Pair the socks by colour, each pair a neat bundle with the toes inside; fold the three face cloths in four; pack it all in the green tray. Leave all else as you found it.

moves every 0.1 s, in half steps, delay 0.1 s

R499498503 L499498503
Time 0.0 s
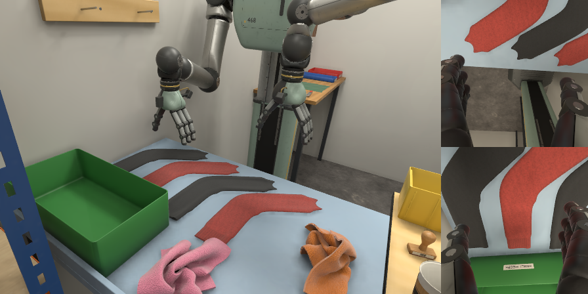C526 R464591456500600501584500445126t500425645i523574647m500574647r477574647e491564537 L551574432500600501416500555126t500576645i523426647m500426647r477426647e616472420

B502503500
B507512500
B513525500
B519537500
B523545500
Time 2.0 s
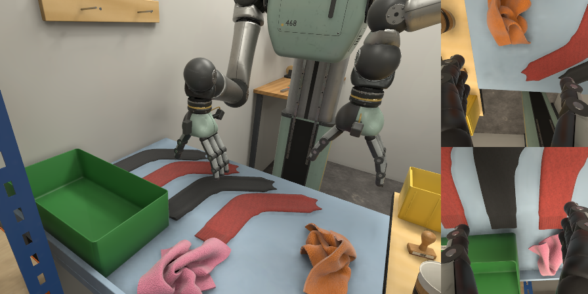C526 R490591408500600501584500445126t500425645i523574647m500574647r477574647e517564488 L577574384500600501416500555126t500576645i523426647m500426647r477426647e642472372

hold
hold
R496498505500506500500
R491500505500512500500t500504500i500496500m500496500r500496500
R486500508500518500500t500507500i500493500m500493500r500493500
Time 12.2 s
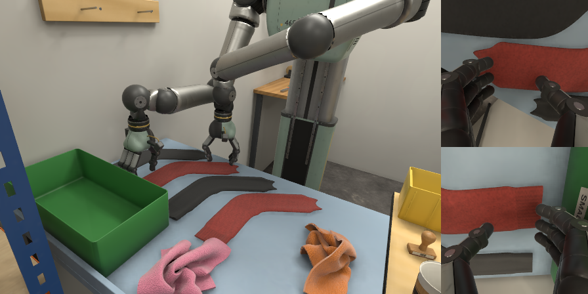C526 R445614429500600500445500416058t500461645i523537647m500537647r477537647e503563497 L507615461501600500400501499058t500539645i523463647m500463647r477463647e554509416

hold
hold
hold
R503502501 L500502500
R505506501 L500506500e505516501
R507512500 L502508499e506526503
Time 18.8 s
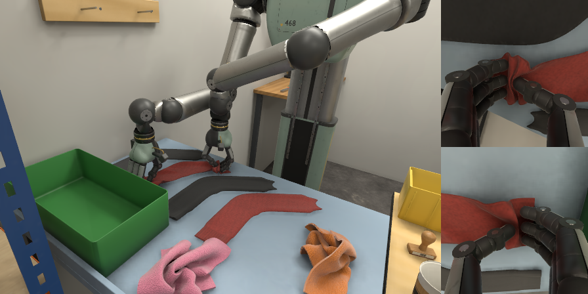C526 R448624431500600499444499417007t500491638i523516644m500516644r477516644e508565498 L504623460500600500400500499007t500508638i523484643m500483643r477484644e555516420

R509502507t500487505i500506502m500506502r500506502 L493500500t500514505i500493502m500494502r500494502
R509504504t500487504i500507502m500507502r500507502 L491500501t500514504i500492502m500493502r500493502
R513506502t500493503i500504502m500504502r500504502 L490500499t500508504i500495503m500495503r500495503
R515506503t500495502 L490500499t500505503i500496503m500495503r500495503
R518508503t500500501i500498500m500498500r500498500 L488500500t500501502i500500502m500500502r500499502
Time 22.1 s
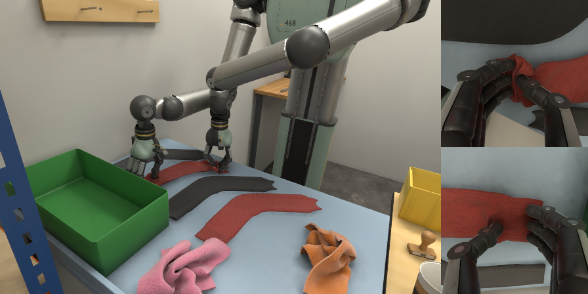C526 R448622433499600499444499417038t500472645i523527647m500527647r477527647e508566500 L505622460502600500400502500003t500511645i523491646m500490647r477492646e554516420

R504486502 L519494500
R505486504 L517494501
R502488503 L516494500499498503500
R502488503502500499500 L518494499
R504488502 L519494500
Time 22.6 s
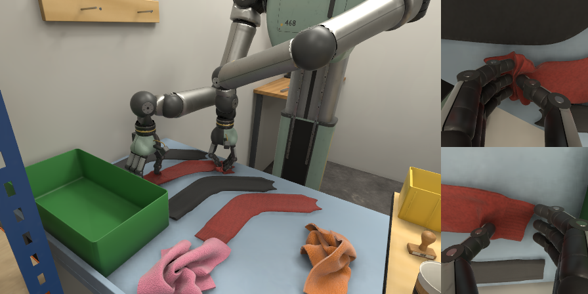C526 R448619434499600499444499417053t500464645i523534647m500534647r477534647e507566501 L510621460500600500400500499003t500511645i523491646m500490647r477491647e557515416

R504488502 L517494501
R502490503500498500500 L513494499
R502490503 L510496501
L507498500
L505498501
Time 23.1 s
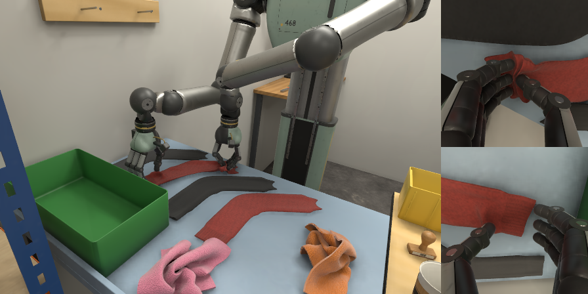C526 R448617435500600500445500416053t500464645i523534647m500534647r477534647e507566502 L513620460500600500400500499003t500511645i523491646m500490647r477491647e558515413

hold
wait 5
R506498503498504501500t500498500i500502500m500503500r500503500 Lt500497499i500501500m500502499r500501499
R511498507498510501500 Lt500488494i500506498m500506497r500506497
R513500511498516501500i500502500 Lt500479489i500511496m500512495r500511495
R514502512498520501500 Lt500473483i500514494m500516493r500514494
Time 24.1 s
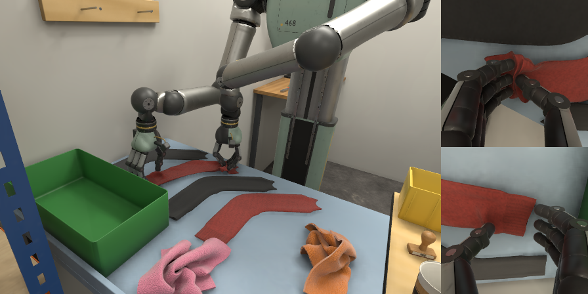C526 R449617435499600499442499418055t500463645i523535647m500536647r477536647e507566503 L513620460500600500400500499001t500509644i523492646m500491646r477493646e558515413

R517504513497522502500
R516504511497522502500 Lt500477485i500507497m500519492
R515508510498524501500 L503498501501500502500t500481488m500522491
R511508507497522502500
R509510507498514501500 Lm500524490r500502500
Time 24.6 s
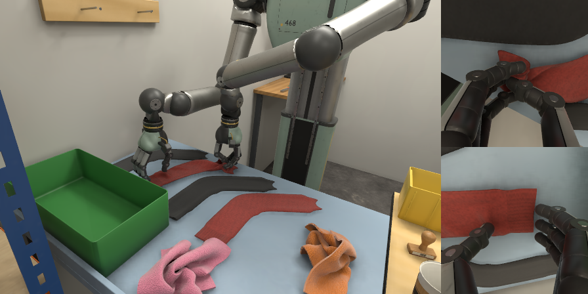C526 R452619438498600497427497432057t500462645i523536647m500537647r477537647e510568507 L513620460500600500400500499000t500497639i523505640m500485649r477506640e558515413

R508512505 Lt500486491i500502500
R504512502501500502500
R504510502 Lt500485490m500525489r500502499
R503504501 Li500502499m500526489
hold
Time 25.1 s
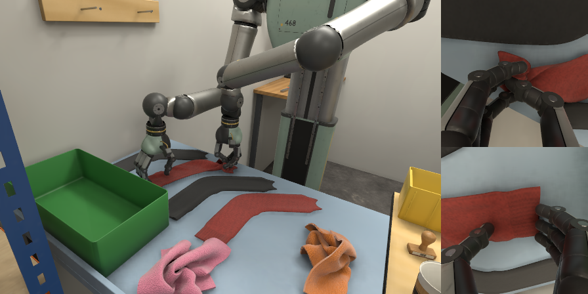C526 R453622439497600497423496437057t500462645i523536647m500537647r477537647e512568508 L513620460500600500400500499000t500497639i523507641m500484649r477507641e559515413

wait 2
R503498501
R503500501
R503504501
R503504501
R503504501t500499500
hold
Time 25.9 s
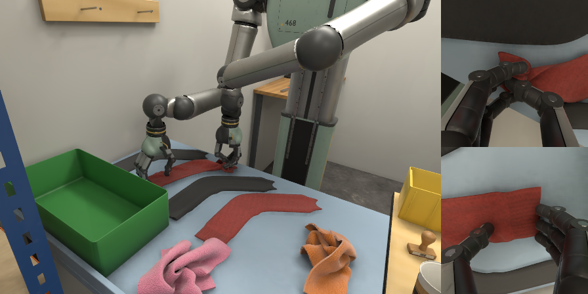C526 R453623439497600497423496437057t500462645i523536647m500537647r477537647e513568508 L513620460500600500400500499000t500496639i523508640m500484649r477508640e559515413

hold
R503504501
hold
R503504501
hold
Rt500499501
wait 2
Rt500500501i500499500m500499500r500499500
Rt500506499i500497499m500496499r500496499
Rt500512498i500494499m500493499r500493499
Rt500516497i500492499m500492499r500492499
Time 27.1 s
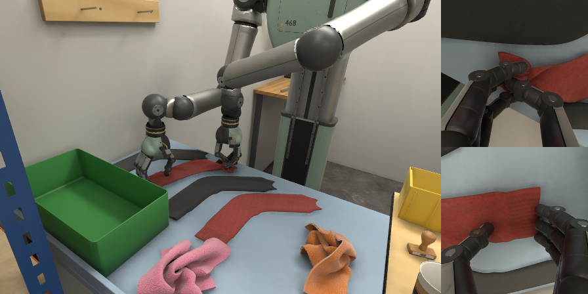C526 R453623439497600498423496436055t500462645i523535646m500535647r477535647e512568507 L513620460500600500400500499000t500496639i523508640m500484649r477508640e559515413

Rt500517497i500491499m500492499r500492499
Ri500492499m500493499r500493499
Rt500507499m500494499r500494499
R503502501t500502501i500496500m500496500r500496500
R503502501
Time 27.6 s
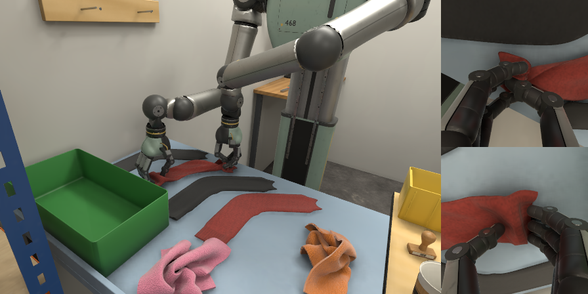C526 R453624439497600497423496437029t500478642i523525645m500525645r477525645e513568508 L513620460500600500400500499000t500496639i523508640m500484649r477508640e559515413

R503504501t500498502i500499501m500499501r500500501
Rr500500501
R503504501
Rt500497501
Rt500495501i500502500m500502500r500502500
Rt500493502i500504501m500504501r500503501
Rt500493502i500505501r500504501
R504504502t500492502m500504500r500503500
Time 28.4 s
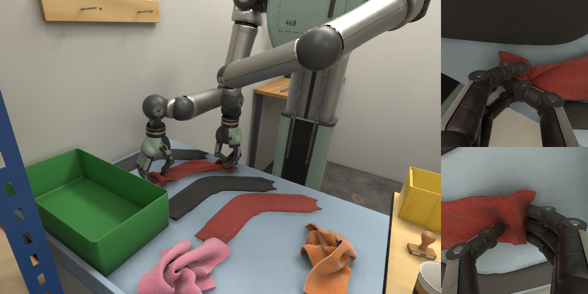C526 R453623439497600497423496437029t500477643i523524646m500524646r477525646e513568507 L513620460500600500400500499000t500496639i523508640m500484649r477508640e559515413

Rt500491502i500502500m500503500
R504504502t500490502m500503500
Rm500501500
Rt500497502i500499500
Rt500504500i500497500m500497500r500498500
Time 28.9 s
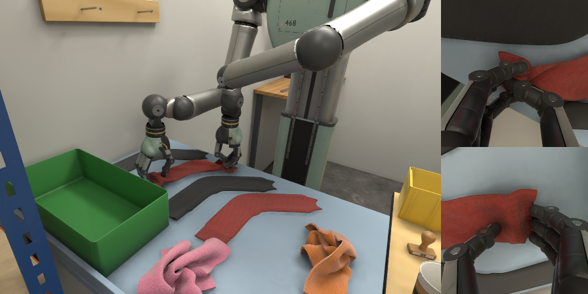C526 R453623439497600497423496437039t500472644i523528647m500529646r477528646e512568507 L513620460500600500400500499000t500496639i523508640m500484649r477508640e559515413

Rt500510498i500494499m500494499r500494499
Rt500514496i500492498m500492498r500492498
R503504501t500514496i500492498m500492498r500492498
Rt500511497i500493499m500493499r500493499
R503502501t500509498i500494499m500494499r500494499
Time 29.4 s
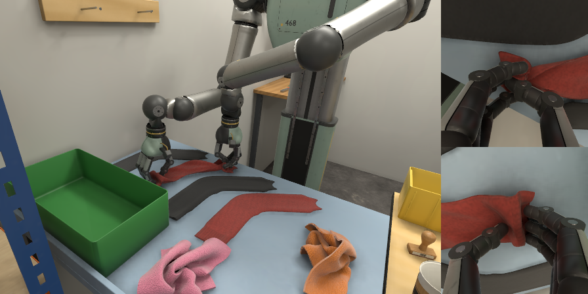C526 R453624439497600497423496437022t500483642i523521645m500522645r477521645e513568508 L513620460500600500400500499000t500496639i523508640m500484649r477508640e559515413

Rt500505499m500495500
R504502502t500501501i500498500m500498500r500498500
R503502501t500498502i500500501m500499501r500500501
R503504501t500496503m500501502
Rt500495503i500501502r500501502
Ri500501501
hold
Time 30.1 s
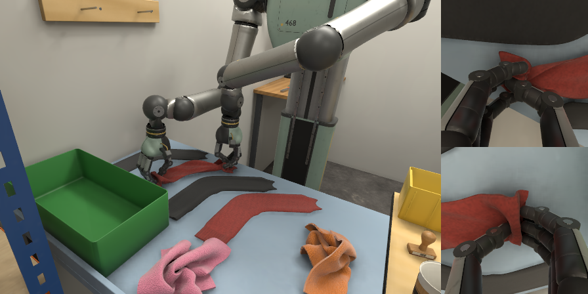C526 R453624439496600497423495437010t500488641i523516645m500516645r477516645e513568507 L513620460500600500400500499000t500496639i523508640m500484649r477508640e559515413

R504504502t500495502m500502501
Rt500494503i500502501r500502501
Rt500495503i500501501
Rt500494503m500501501r500501501
Rt500497502i500498500m500499501r500498500
R505504501t500499501m500500501r500499500
Rt500505499i500495499m500497500r500496499
Rt500510496i500493497m500494498r500494498
Rt500512496i500493498m500493498r500493498
Rt500510496i500494498r500494498
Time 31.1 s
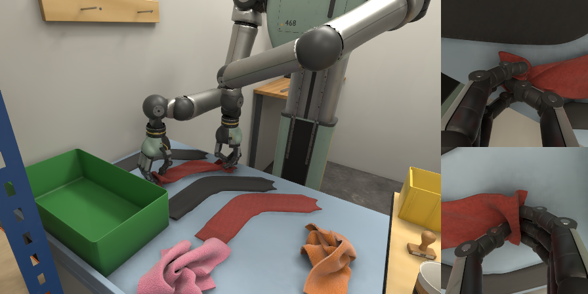C526 R453624439496600497423495437008t500489642i523513646m500515646r477514646e513568508 L513620460500600500400500499000t500496639i523508640m500484649r477508640e559515413

Rt500507497i500496499m500495499r500496499
Rt500507497i500497499m500494498r500496499
hold
R503504501i500498500m500493499
Ri500498500
hold
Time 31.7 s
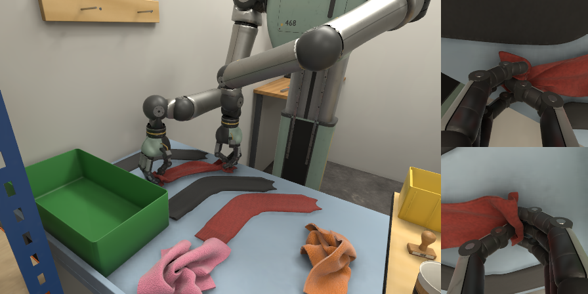C526 R453624439496600497423495437001t500494641i523507644m500513645r477507644e513568508 L513620460500600500400500499000t500496639i523508640m500484649r477508640e559515413

Rt500507497r500499500
Rm500493498
Rt500508497i500498499
R504504502r500499500
hold
Rr500498500
Rm500492498
hold
Rt500508496m500491498
hold
Ri500498500
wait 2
R504494502501498497500 L502490499
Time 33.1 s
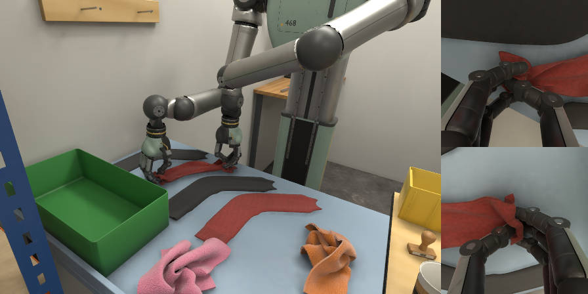C526 R453624439496600497423495437001t500495642i523504644m500513646r477505644e513568508 L513620460500600500400500499000t500496639i523508640m500484649r477508640e559515413

R506484503 L502478496
R505470501502496499500t500509496r500499499 L501468495
R507458500503494498500m500490497 L503462494
R509452499503494498500r500499500 L506458490
R512454497502494496500i500499500r500499500 L506458490499500498500
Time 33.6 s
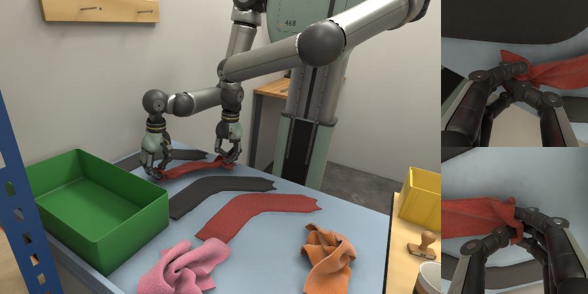C526 R454619439498600498424497435001t500495642i523504644m500514646r477504644e511568509 L513615459499600500400499499000t500496639i523508640m500484649r477508640e559512410

R513456495502494496500 L508462490
R515458494502494496500 L508462490
R517460490502492499500r500499500 L512464488e502466483
R520460486502492499500 L515466486e500454481
R526456480500494500500 L520466486e506458478
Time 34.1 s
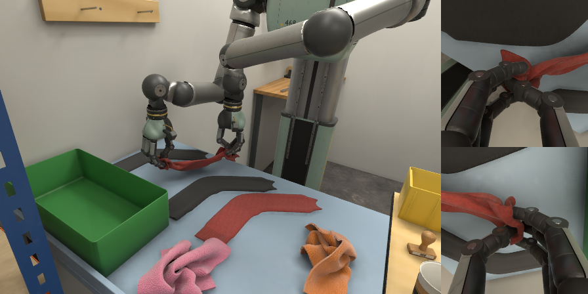C526 R457607437500600500429500430001t500496642i523503644m500514647r477504644e506567509 L514604456500600500400500499000t500496639i523508640m500484649r477508640e559505406

R531458477500494500500i500499500 L522466482
R534462475500494500500m500489497 L524468481e514468476
R534466475500494500500e515498475 L525472483e511460480
R532472476500494500500t500509496i500499499e548506463 L525478483e513466478
R530482480499496498500m500488496r500499500e573506450 L526482485
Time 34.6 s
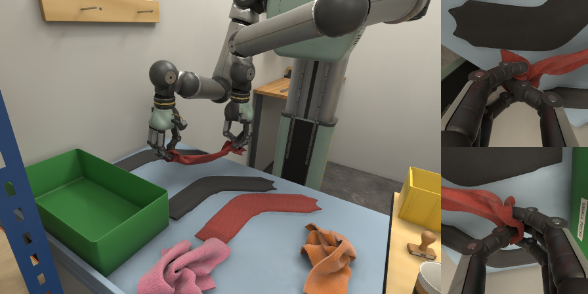C526 R464597432500600500433500426000t500496642i523503644m500514647r477503644e505566506 L519596451500600500400500499000t500496639i523508640m500484649r477508640e562494400

R521490488i500499499e562502459 L519488489
R510496497500498500500i500499500e529498478
Rr500499500
hold
Ri500499500
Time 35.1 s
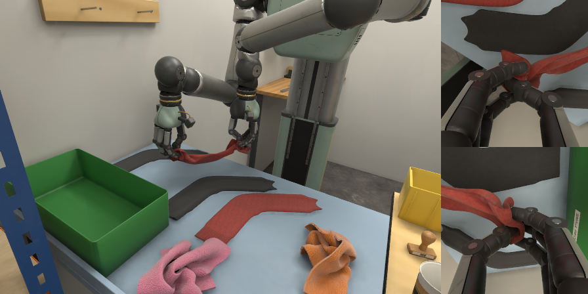C526 R469594428501600500435501424000t500496642i523502644m500514647r477503644e516567498 L523593449500600500400500499000t500496639i523508640m500484649r477508640e564491397

hold
L504498500
Rm500487496 L506498499
Rt500509495r500499499
L503500501
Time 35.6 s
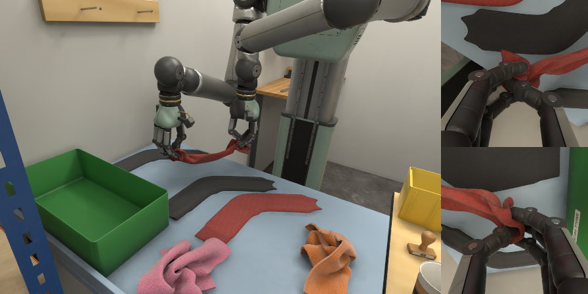C526 R469594428501600500435501424000t500496642i523502644m500514647r477502644e516567498 L523593449501600500400501499000t500496639i523508640m500484649r477508640e564491397

Ri500499499
Rr500499500
hold
Ri500499500
R504500500
R510500494 L507500496
R521502488500498500500 L516504491
R528504481499496503500 L521506485
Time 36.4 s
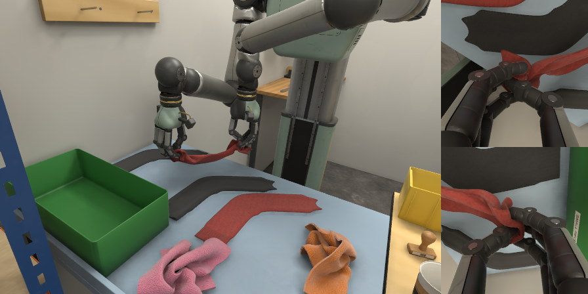C526 R470595427501600500435501424000t500496642i523501643m500514648r477501644e516567498 L524593448501600500400501499000t500496639i523508640m500484649r477508640e565492397

R536504474499496503500 L526508480501502502500
R539504472500496500500 L531508477
R540506469500494500500 L533508478
R543506470500494500500 L533508478
R544506472498494501500 L535508477
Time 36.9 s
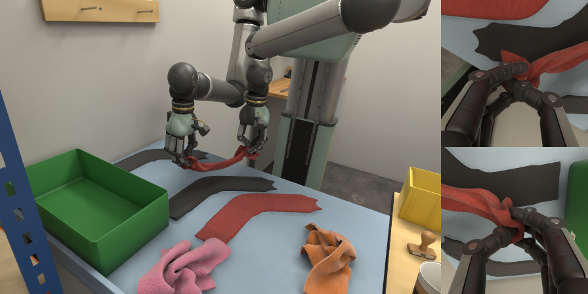C526 R478597421500600500438500421000t500496642i523501643m500514648r477501644e518566497 L530596443500600500400500500000t500496639i523508640m500484649r477508640e571492391

R542506473498496501500 L536508479
R544506472500496500500 L538508478
R544504472500496500500 L538506478
R544504472499494498500 L537506476
R539502475 L535506477
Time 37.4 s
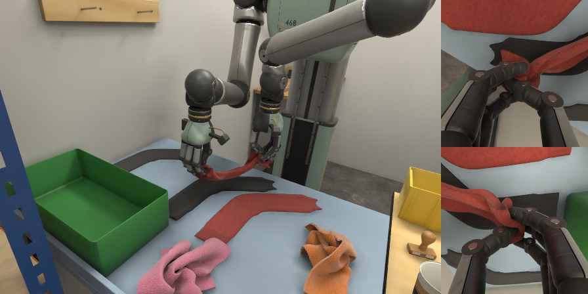C526 R491599412499600500443500418000t500496642i523501643m500514648r477501644e520566494 L541598436500600500400500500000t500496639i523508640m500484649r477508640e579493385

R535502477500496500500 L534504480
R529502483 L528504484
R522500490 L519502489
hold
hold
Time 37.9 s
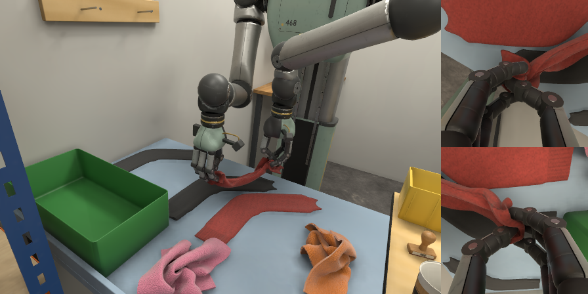C526 R498600406500600500445500417000t500496642i523501643m500514648r477501644e521565491 L548600431500600500400500500000t500496639i523508640m500484649r477508640e587493380

hold
L501498502
hold
hold
hold
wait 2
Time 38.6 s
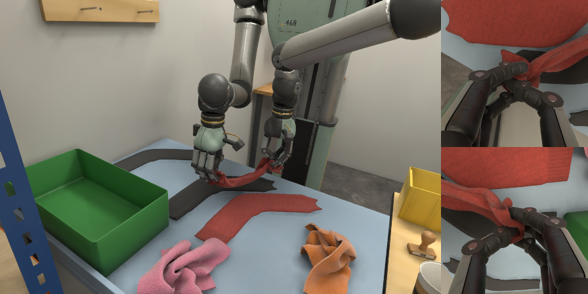C526 R498600406500600500445500417000t500496642i523501643m500514648r477501644e521565491 L548599431500600500400500500000t500496639i523508640m500484649r477508640e587493380

R499500503 L499500503
hold
L499498503
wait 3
Re506500494
hold
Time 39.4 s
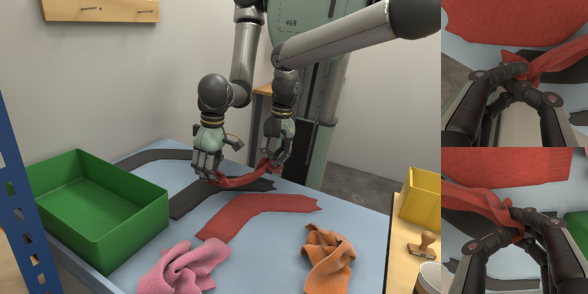C526 R498600407500600500445500417000t500496642i523501643m500514648r477501644e521565491 L547599431500600500400500500000t500496639i523508640m500484649r477508640e587493380

Re511498491
R502502499 L503502501
R503508498 L503508498
R503514494 L506514494
R506518490 L509520492498500501500
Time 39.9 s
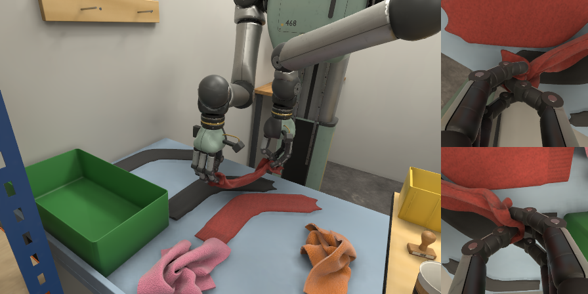C526 R498600406500600500445500417000t500496642i523501643m500514648r477501644e523565490 L548600431500600500400500500000t500496639i523508640m500484649r477508640e588494380

R507522489 L510522489
R507522489498498501500 L509522488
R509522488 L509522488
R510520485 L511522487500498500500
R510520485 L511522487
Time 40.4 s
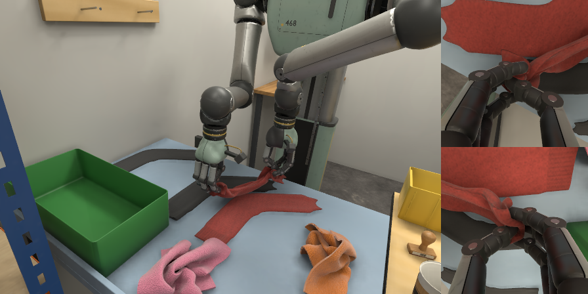C526 R500607403499600500445500416000t500496642i523501643m500514648r477501644e522564489 L550606428500600500400500499000t500496639i523508640m500484649r477508640e591498379

R510520485 L511522487e510504497
R510520485 L511520484e511506498
R507518484 L511518484e512506497
R509518483 L511518484e515512498
R510518482 L510516482e517512497
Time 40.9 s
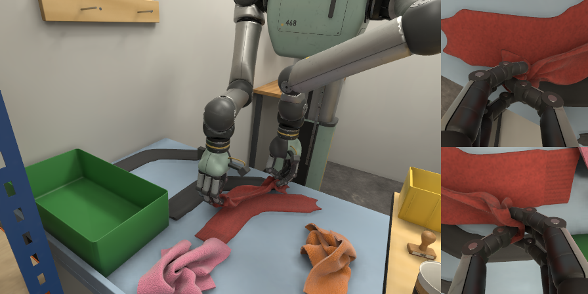C526 R502613398500600500445500416000t500496642i523501643m500514648r477501644e521563486 L553613423500600500400500499000t500496639i523508640m500484649r477508640e594500378

R510518482 L510516482e518506494
R510516482 L510518482
R510514482 L512516481
R510514482 L512516481
R511514480 L511514480
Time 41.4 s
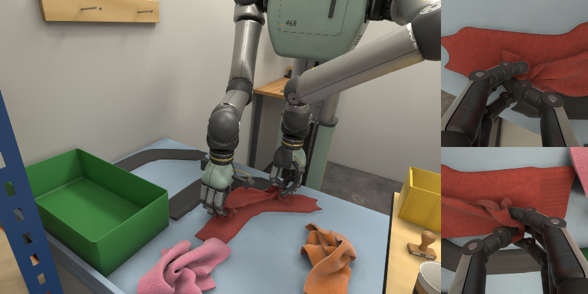C526 R505618393500600500445500416000t500496642i523501643m500514648r477501644e521561482 L555617418500600500400500499000t500496639i523508640m500484649r477508640e599501377

R510512482 L509512481
R508508486 L509508483
R506506490 L507506489
R504502495
hold
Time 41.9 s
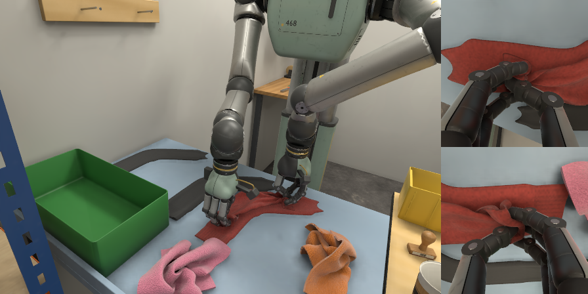C526 R507621388500600500445500416000t500496642i523501643m500514648r477501644e521558477 L558621413500600500400500499000t500496639i523508640m500484649r477508640e603502375

hold
hold
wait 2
R501500502 L501500502
hold
R501500502
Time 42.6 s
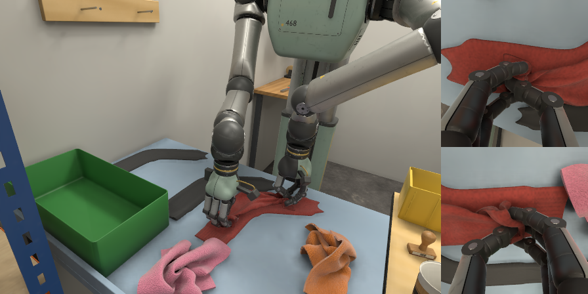C526 R507622387500600500445500416000t500496642i523501643m500514648r477501644e521558477 L558621413499600500400499499000t500496639i523508640m500484649r477508640e603502375

R499500503 L500500500
R499500503
L501500502
R501500502
Rt500509496 Lt500486491i500499500m500525489
R497496499t500503499i500503501m500490497r500503501 L504498502t500495497i500494503m500519493r500494503
R496496498t500495501i500508502m500495498r500507502 L505498501t500507504i500487506m500511496r500487506
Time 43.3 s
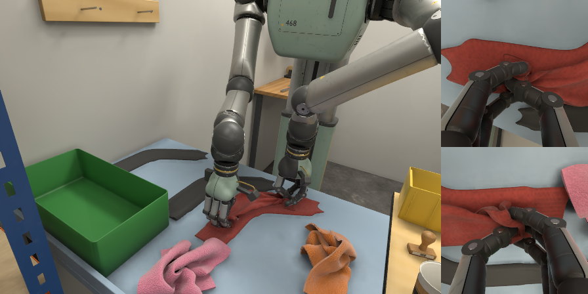C526 R508622387500600500445500416000t500496642i523501643m500514648r477501644e521558477 L558621413499600500400499499000t500496639i523508640m500484649r477508640e603503375

R496496498t500489503i500512503m500499499r500511503 L505498501t500517506i500481507m500504498r500480507
R498498497t500491502i500508502m500496498r500507502 L505498501t500515506i500487505m500508497r500487505
R498498497t500488503i500508502m500501499r500508502 L506498503t500518505i500488502m500505496r500489502
R497498499t500494501i500503501m500501500r500503501 L506498503t500512503i500497500m500504498r500497501
R497498499t500494500i500506500m500505500r500506500 L506498503t500513502i500496500m500497500r500495500
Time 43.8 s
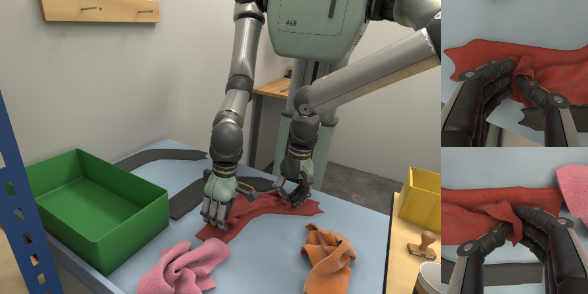C526 R507622386500600500445500416007t500487645i523511646m500512646r477511646e520557476 L559621412499600500400499499003t500510644i523490647m500490647r477491646e604502375

R496498498t500499500i500502500m500502500r500503500 L504498502t500508501i500499500r500497500
R496498498t500496500i500505500m500505500r500505500 L504498502t500509500i500495500m500493501r500494500
R496498498t500498500i500502500m500502500r500502500 L505500501t500500499i500497500m500496500r500497500
R498496497t500495500i500505500m500505500r500505500 L505500501t500500499i500494500m500494500r500494500
R498496497t500498500i500502500m500502500r500502500 L506498503t500497499i500496500m500496500r500497500
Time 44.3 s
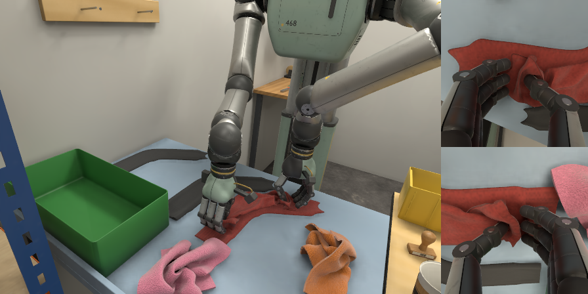C526 R506622385500600500445500416018t500481645i523517647m500517646r477517647e520556474 L561621412499600500400499499019t500523646i523485647m500485647r477485646e605502375

R496498498t500495500i500505500m500505500r500505500 L506498503t500502499i500494500m500494500r500494500
R496500498t500498500i500502500m500502500r500502500 L505498501t500501500i500497500m500497500r500497500
R496498498t500495500i500505500m500505500r500505500 L505498501t500504500i500495500m500495500r500494500
R496498498t500498500i500502500m500502500r500502500 L506498503t500502500i500498500m500498500r500498500
R499498498t500495500i500505500m500505500r500505500 L506500503t500505500i500495500m500495500r500495500
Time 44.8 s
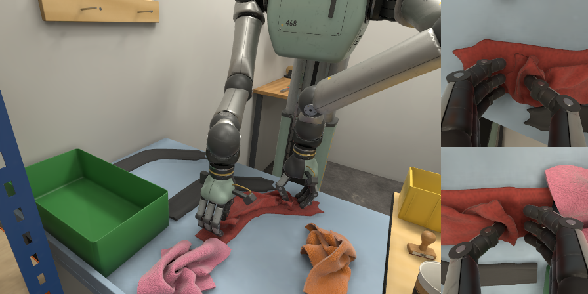C526 R505621383500600500445500416026t500477645i523521647m500521647r477521647e519555473 L562621413499600500400499499025t500523645i523479647m500480647r477479646e607502374

R499498498t500498500i500502500m500502500r500502500 L505500501t500502500i500498500m500498500r500498500
R496498498t500495500i500505500m500505500r500505500 L505498501t500505500i500495500m500495500r500495500
R496498498t500498500i500502500m500502500r500502500 L506498503t500502500i500498500m500498500r500498500
R496498498t500495500i500505500m500504500r500504500 L506498503t500505500i500495500m500495500r500495500
R496498498t500498500i500501500m500501500r500501500 L505500501t500502500i500498500m500498500r500498500
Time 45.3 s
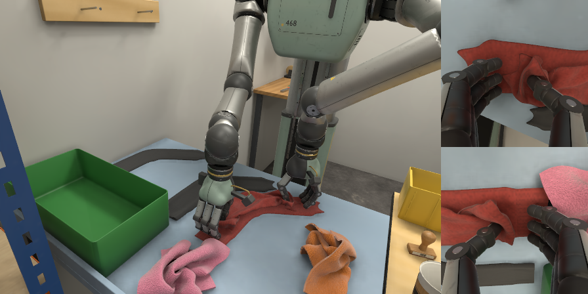C526 R504621382500600500445500416037t500472645i523526647m500526647r477526647e519554471 L564621413499600500400499499035t500527645i523474647m500474647r477474647e608502374

R496498498t500495500i500504500m500504500r500504500 L505500501t500504500i500496500m500495500r500495500
Rt500493500i500507500m500507500r500507500 L505498501t500507500i500493500m500493500r500493500
Rt500491500i500510500m500510500r500510500 L504498502t500510500i500490500m500490500r500490500
hold
hold
